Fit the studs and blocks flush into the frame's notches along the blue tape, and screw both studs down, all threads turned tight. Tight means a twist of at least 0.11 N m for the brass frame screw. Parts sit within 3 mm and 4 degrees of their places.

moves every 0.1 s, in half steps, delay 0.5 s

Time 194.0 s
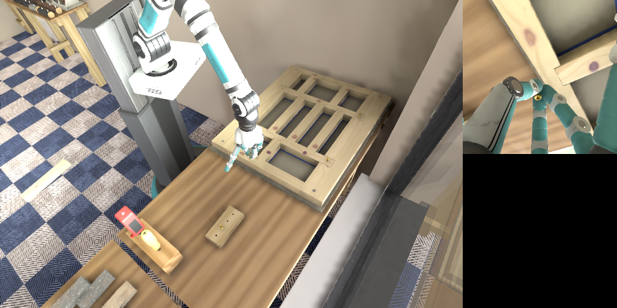C551 R497699416500600499585500447001t500492647i608465633m505505648r494508647l390464632e449559461

R538496604
R538496604
R538498604
R539498602
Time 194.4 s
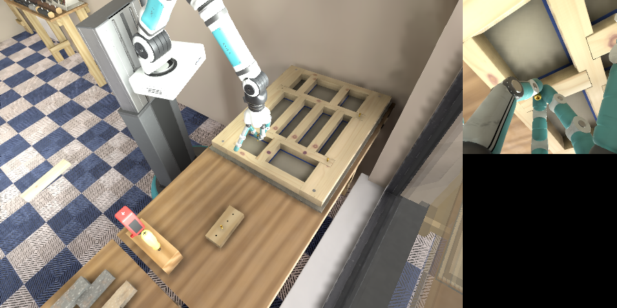C551 R506698439500600499585499447001t500492647i608465633m505505648r494508647l390464632e453555472

R539498602
R538498604
R538498604
R539498602
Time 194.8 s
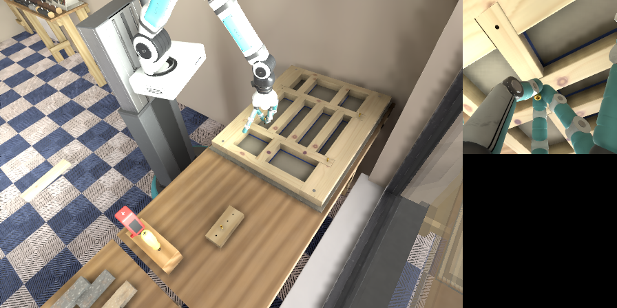C551 R515698462500600499585500447001t500492647i608465633m505505648r494508647l390464632e456554482

R539500602
R539500602
R539502602
R538504599
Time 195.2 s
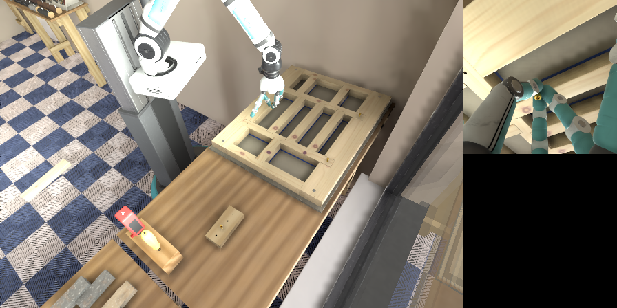C551 R524698484500600499585500447001t500492647i608465633m505505648r494508647l390464632e461555493

R534508592
R529510577
R518514549
R506518524
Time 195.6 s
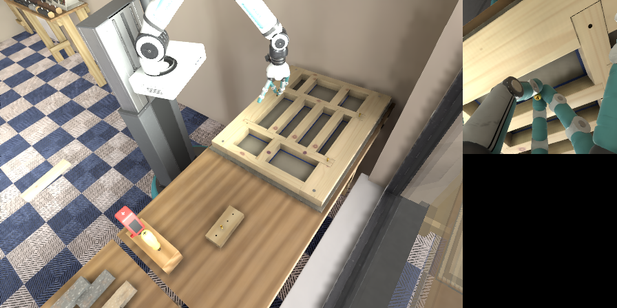C551 R533698507500600499585500447001t500492647i608465633m505505648r494508647l390464632e465558503

R500512506
hold
hold
hold
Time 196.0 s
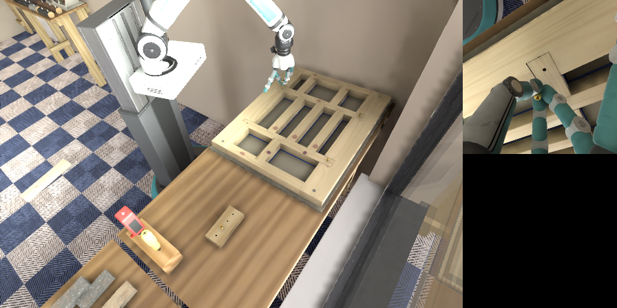C551 R540700524500600499585500447001t500492647i608465633m505505648r494508647l390464632e470563513

hold
R497498497
R496498494
hold
hold
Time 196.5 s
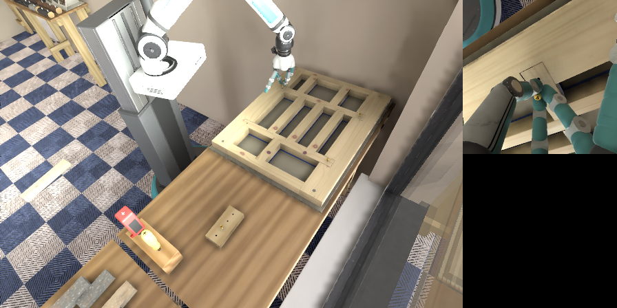C551 R541703527500600500585500447001t500492647i608465633m505505648r494508647l390464632e472566514

hold
R499500502
R501502503
R500504500
hold
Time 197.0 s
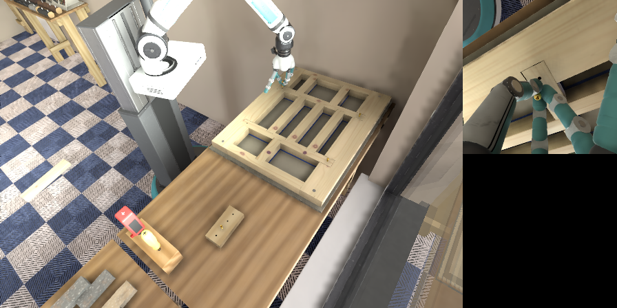C551 R541703526500600500585500447001t500492647i608465633m505505648r494508647l390464632e472565514

R498502499
R498504499
R498506499
R498504499
R498502499
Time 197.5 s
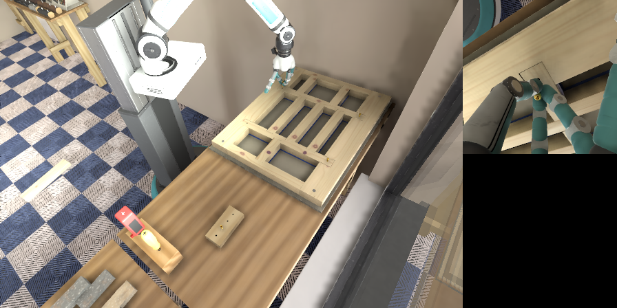C551 R541703527500600500585500447001t500492647i608465633m505505648r494508647l390464632e473566514

hold
hold
hold
R496502499
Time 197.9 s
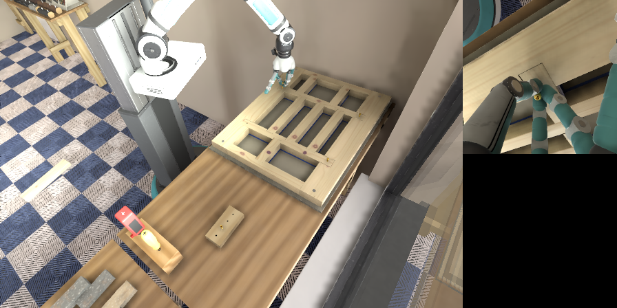C551 R541705527500600500585500447001t500492647i608465633m505505648r494508647l390464632e473567514

R496506499
R496508499
R496508499
hold
hold
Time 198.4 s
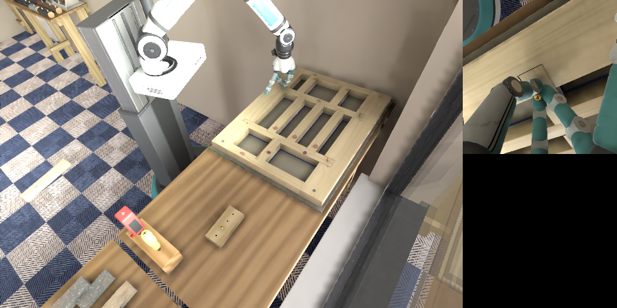C551 R542705527500600500585500447001t500492647i608465633m505505648r494508647l390464632e473567514

R498498499
hold
Ri500500501m499500500
Rt500501500r500499500
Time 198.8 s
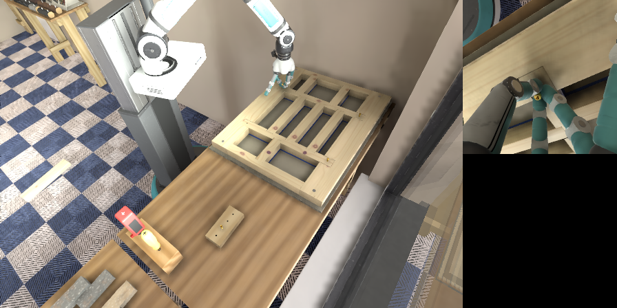C551 R541707527500600500585500447001t500492647i608465633m505505648r494508647l390464632e474568514

Rt500499500i499500500m500500499r500501500
Ri500500499m501500499
Rt500499500i500500499m501501500r499501500
Rt500498500m501502500r499501500
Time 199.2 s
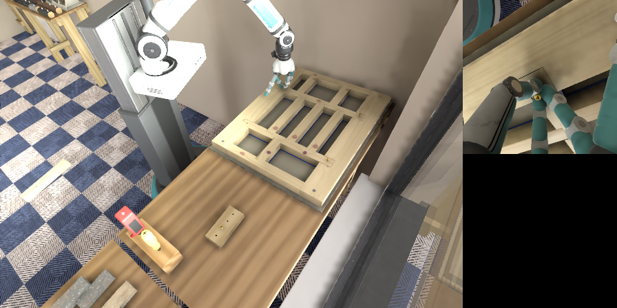C551 R541708527500600500585500447001t500492647i608465633m505505648r494508647l390464632e474568515

Rt500497500m502503500r498503500
Rt500494500i502500499m505507500r497504500l499500499
Ri503499498m504506500r498503499l498500498
Rl498499498
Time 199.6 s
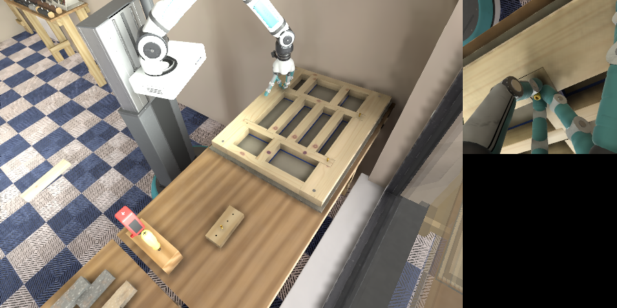C551 R541708527500600500585500447002t500491647i607465634m505505647r493509648l390464632e474568515

Ri503499498m501502500l497499497
Rm500501500
Rl497499497
Rl497499497
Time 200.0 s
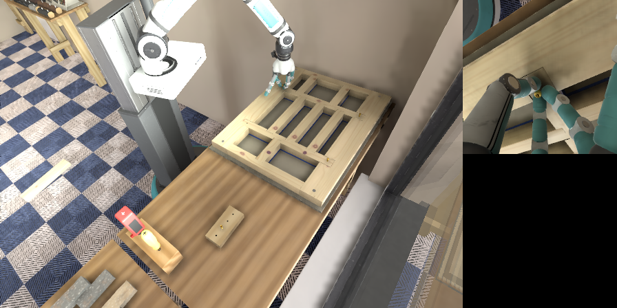C551 R541708527500600500585500447006t500489647i608465633m506507647r492511647l390464632e474568515

hold
Rl497499497
hold
R498496499
R496486499
R497474497t500499500m501501500r500501500
R494462476t500498500m501502500r499502500
R490456452501500498500t500498500
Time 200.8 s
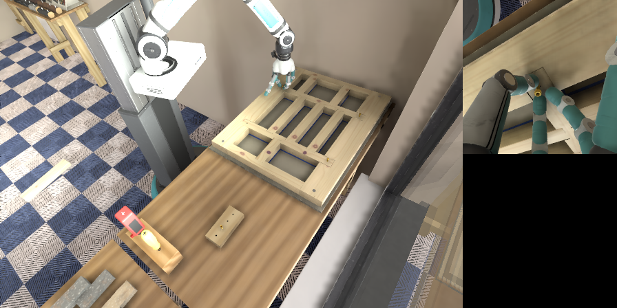C551 R541708527500600500585500447015t500484647i613463629m509512647r490513647l389464631e474568515

R486464424500502494500r499501500
R482476404499500491500
R478486392499500487500
R475490390497500484500
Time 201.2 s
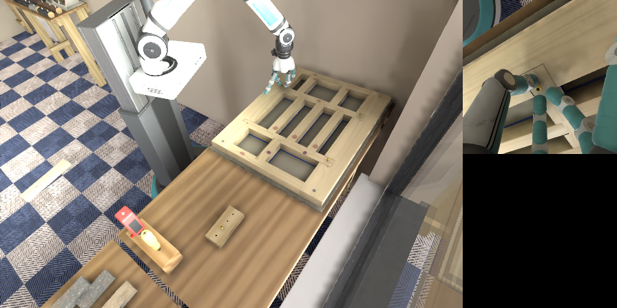C551 R541704526501600500585500447016t500484647i613463629m510513647r490513647l389464630e473567514

R472492391496500483500
R473494394496500483500
R471496393494502483500
R470498393491502484500
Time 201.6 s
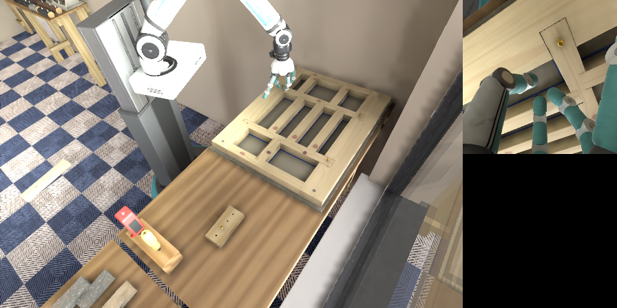C551 R539698512504600500585496447019t500482647i613463629m510514647r489515647l388464630e467560507

R467498394490500488500
R466500396489500489500
R464500395488502491500
R464498395489502494500
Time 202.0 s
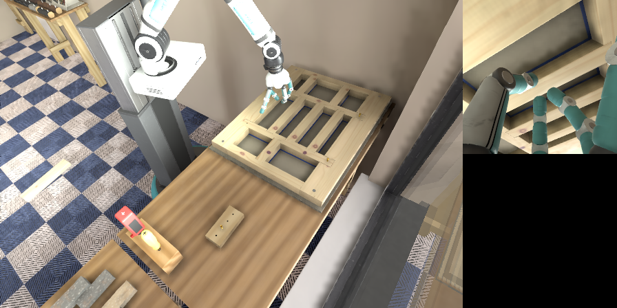C551 R533697486518598498583484447019t500482647i613463629m510514647r489515647l388464630e461555496

R462500396489502496500
R460500395490502498500
R458500395491502501500
R458500395490502503500
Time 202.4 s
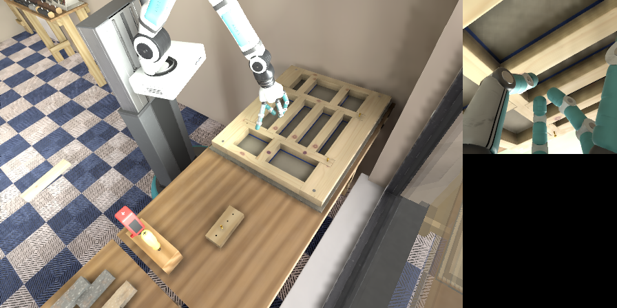C551 R527697463527596491581472448019t500482647i613463629m510514647r489515647l388464630e456553487

R457502399492502504500
R454504400495502507500
R452502399497502509500
R452502399498500510500
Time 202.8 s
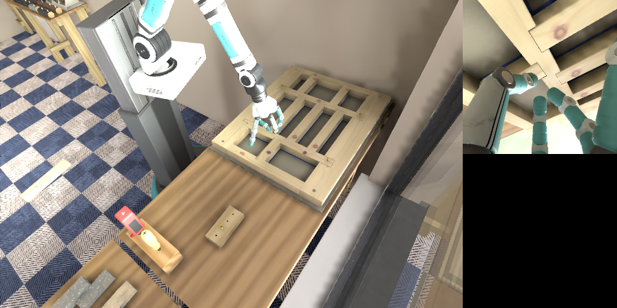C551 R519697440529594484580467450019t500482647i613463629m510514647r489515647l388464630e452553479

R450504400500500511500
R449504402502502511500
R448504404504502512500
R448504404506502513500
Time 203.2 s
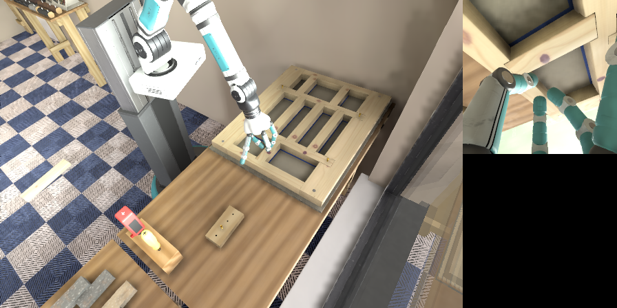C551 R511698421526594480580467450019t500482647i613463629m510514647r489515647l388464630e449555469

R446506405510500514500
R444506404510500514500
R443508406512500513500
R442510408513500511500
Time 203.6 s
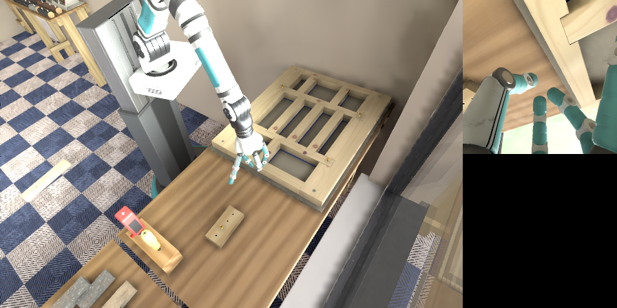C551 R499699397518597481583475450019t500482647i613463629m510514647r489515647l388464630e446559459

R440512409512500509500
R441512412510502508500
R445514424509502505500
R455518438505500504500
